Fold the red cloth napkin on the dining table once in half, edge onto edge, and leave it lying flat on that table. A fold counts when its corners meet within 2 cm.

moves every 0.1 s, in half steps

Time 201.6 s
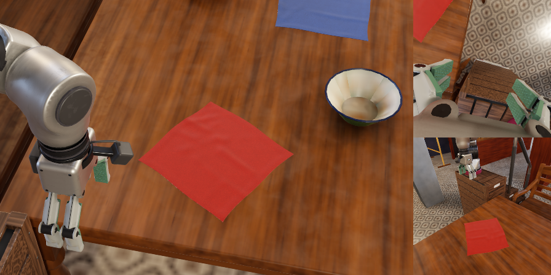C548 R456702394500600499479499402112

R497498500500500500460
R510498510500494500460
R531498524500486500460
R555500541500476500500
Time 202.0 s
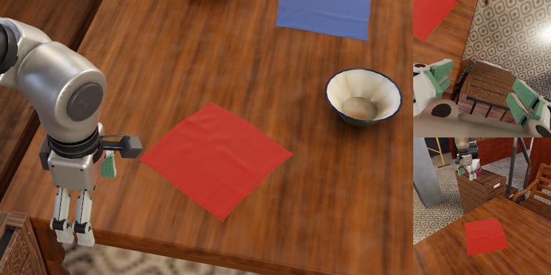C548 R461703397499600499486499401112

R571502554500468500500
R585508563502462499460
R593514569502458499460
R597522571500456497460
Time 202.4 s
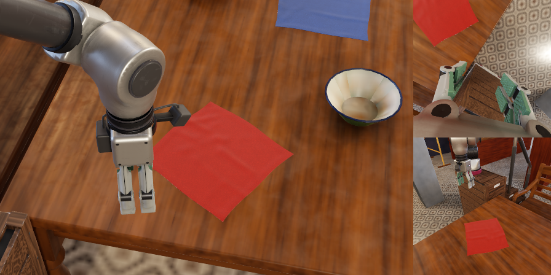C548 R478705411499600499513499401071

R596530570500456497460
R595540568502456499464
R591548566503456498500
R586558564503456498500
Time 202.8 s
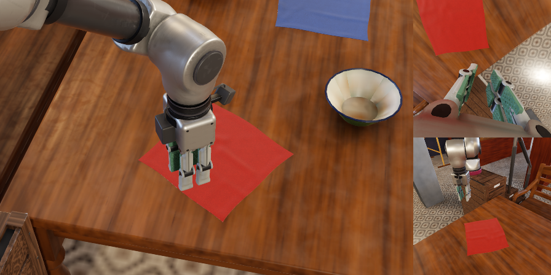C548 R498715425499600499543500410028

R580568559503456498500
R572582553502456499500
R563594544502454496500
R549594533502462496500
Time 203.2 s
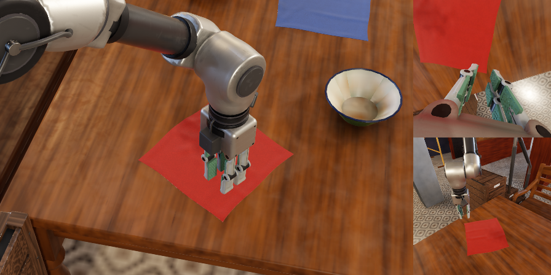C548 R512733435499600499569500428028

R533584522503474498500
R520564515502486499500
R510548510
R504526505500498497500
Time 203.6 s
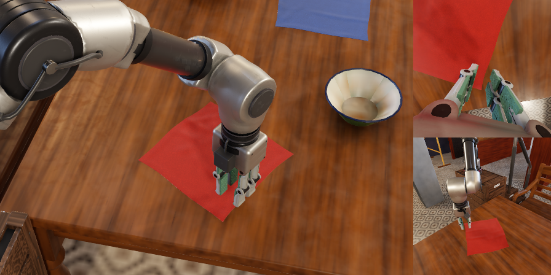C548 R516746438499600499575500434028

R500510500
hold
hold
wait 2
R496494498
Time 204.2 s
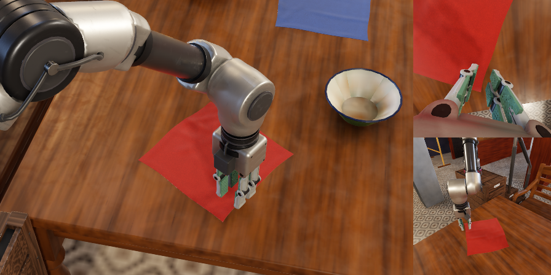C548 R516747438500600500576500434028

R495492497
hold
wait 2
R497498500
R493500498
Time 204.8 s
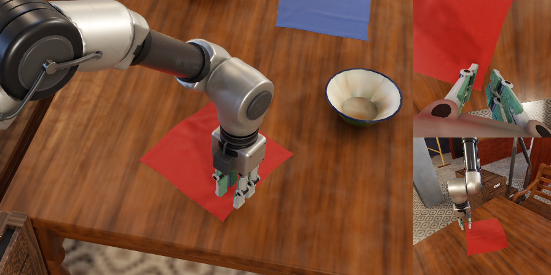C548 R516746438500600500575500434028

R490504497
R489504499
R492506499
R496506498
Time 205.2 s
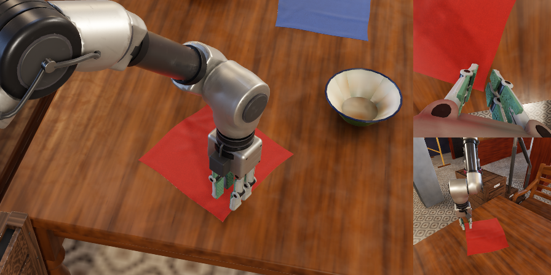C548 R514748438500600500576500434028

R498508497
R499508498
R497510500
R497510500
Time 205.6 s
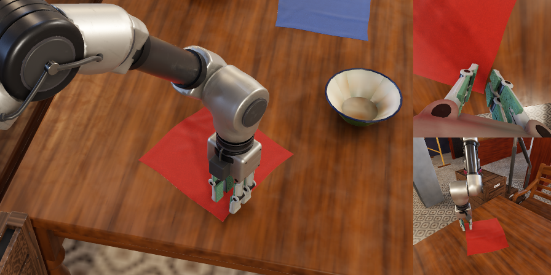C548 R514750438500600500576500434028

R499508498
R499508498
R499508498
R497508500
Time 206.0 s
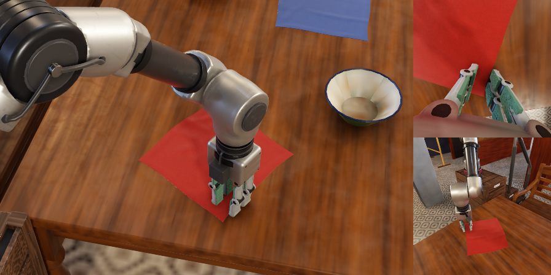C548 R514752438500600500576500434028

R499496498
hold
hold
hold
hold
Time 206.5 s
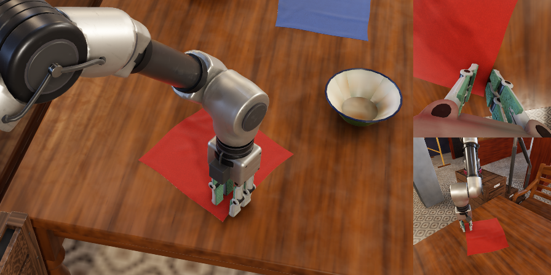C548 R514752438500600500576500434028

hold
R497500500
R497504500
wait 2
R498504497502502499490
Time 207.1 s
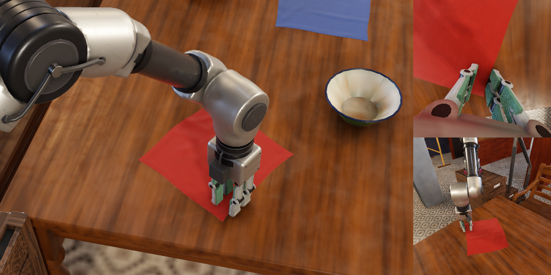C548 R514752438500600500576500434028

R498504497502502499490
R499504498500500500490
hold
R499504498499500498490
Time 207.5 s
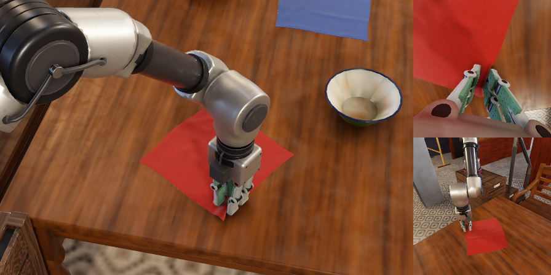C548 R514752438499600500575501434018

R498504497500500497491
R498504497500500497491
R498504497499500498491
hold
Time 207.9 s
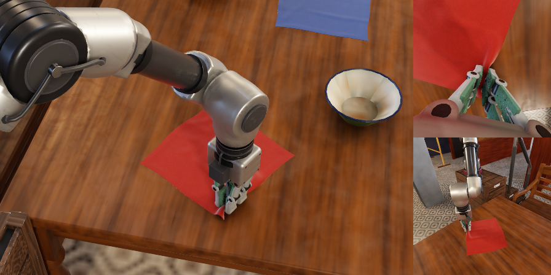C548 R514752438499600500575501434009

R499502498500500500495
R499502498502500499495
R499502498502500499495
hold
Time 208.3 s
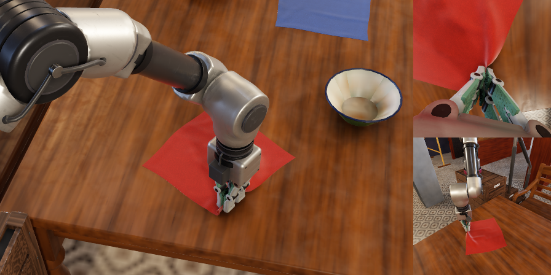C548 R514753438500600501575501434002

R498502497499500498500
hold
hold
hold
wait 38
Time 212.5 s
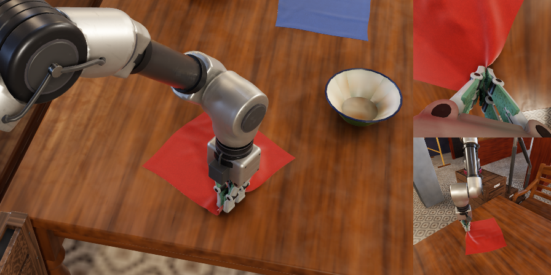C548 R514753438500600500575500434002

R491482502
R485460510
R473434521
R461424528
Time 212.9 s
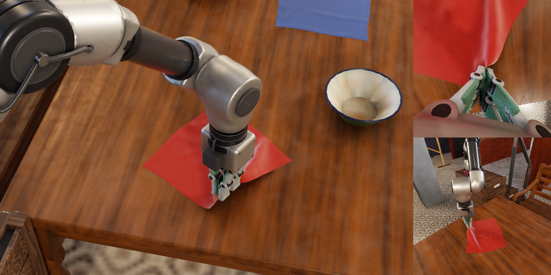C548 R510744441500600500575500434002

R450422537500498500500
R445430543
R437446550500498503500
R434462555501498502500
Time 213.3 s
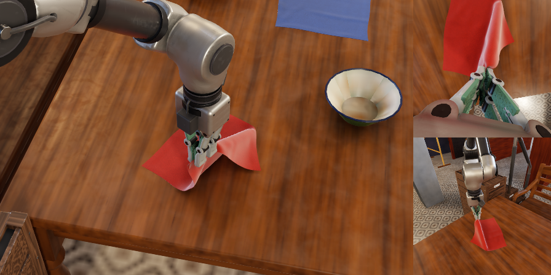C548 R499732450500600500576500435002

R431488557
R431510557500496500500
R439542548
R450562537
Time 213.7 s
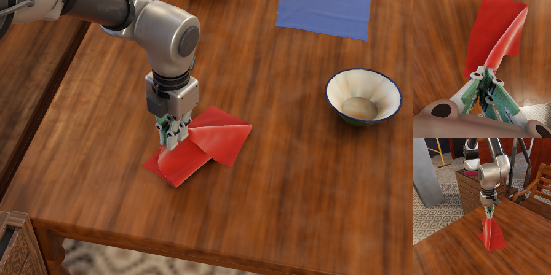C548 R486737461500600500577500436002

R467570523
R480564513501498502500
R489550506
R495534504
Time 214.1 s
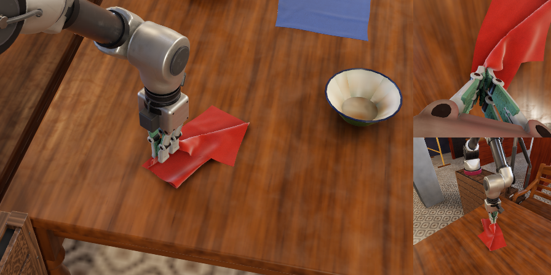C548 R482749464499600500578500437002

R497516500
hold
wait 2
R499496498500500500526
hold
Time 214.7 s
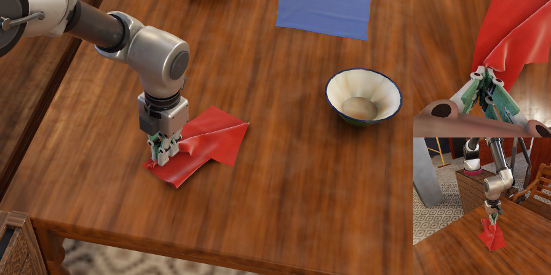C548 R482751464499600500578501437002

hold
R499498498
hold
hold
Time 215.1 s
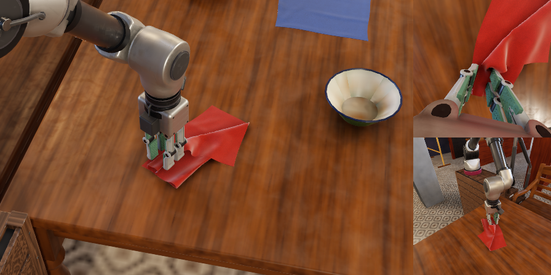C548 R482751464499600500578501437028

R490494503500500497500
R479492512
R465494517
R460498517
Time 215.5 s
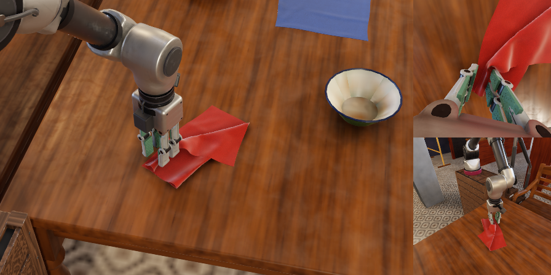C548 R480750466500600500578500437028

R459500512
R467500506
R477486503
R494464499
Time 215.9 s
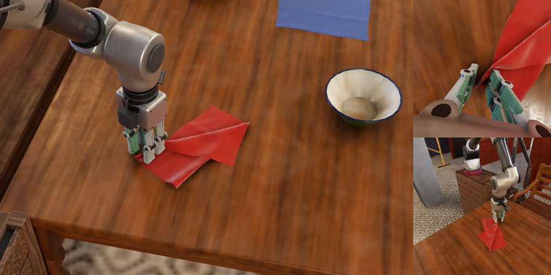C548 R473750468501600500578499437028

R512446496500514500500
R528440490500536500500
R543446486500552500500
R554456485500558500500
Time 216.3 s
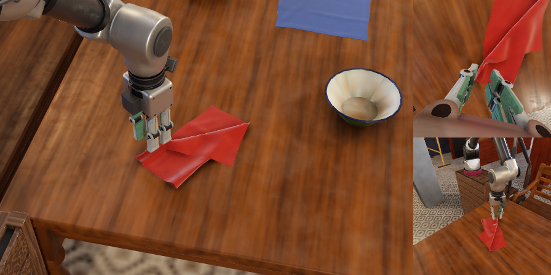C548 R478740467501600500563500422028

R563470483500558500500
R568480482500558500500
R571490480500558500500
R570498483500560500500
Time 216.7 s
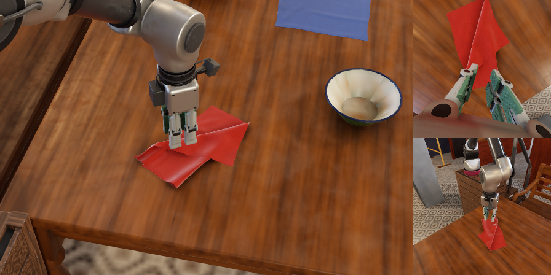C548 R492736464501600500526500403028

R570508483500560500500
R569512481500558500500
R566518481500558500500
R565524482500558500500
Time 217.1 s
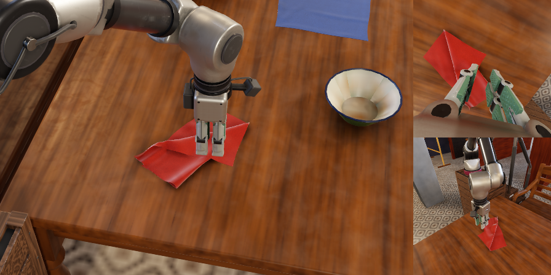C548 R506739460500600499484499401028

R557526485500548500500
R546526487502532499500
R529518492500516497500
R512508496
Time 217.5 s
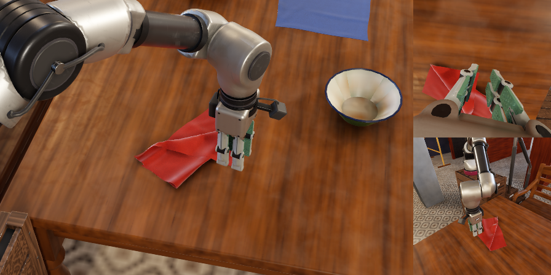C548 R516744458499600500460499408028

hold
hold
hold
R500516516503494500500
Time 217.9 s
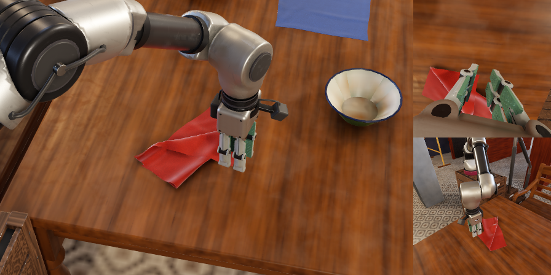C548 R517745458500600499460499409028

R502532532503488500500
R501536527500490500500
R500522510
R499512498502498499500
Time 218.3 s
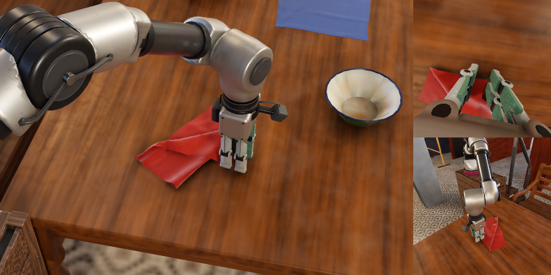C548 R517752462500600500465500406028

R498508497
R497504500
hold
hold
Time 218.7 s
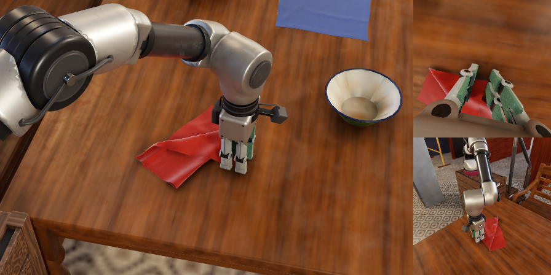C548 R517753462500600501465501406028

hold
R496502498498500501490
R496502498498500501490
R496502498500500500490
hold
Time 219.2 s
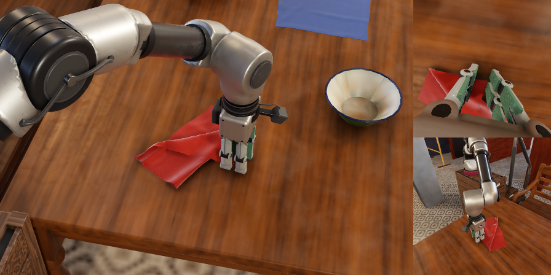C548 R517753462500600501465501406027

hold
R498502497498500501491
R498502497497500500491
R498502497497500500495
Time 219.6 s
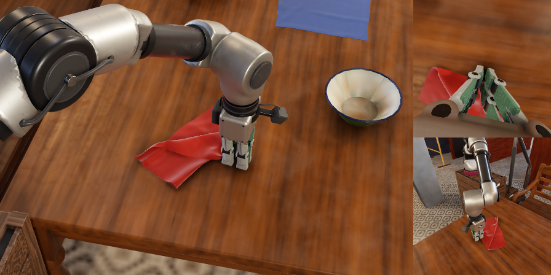C548 R517753462500600501465501406008

hold
R498502497500500500500
hold
hold
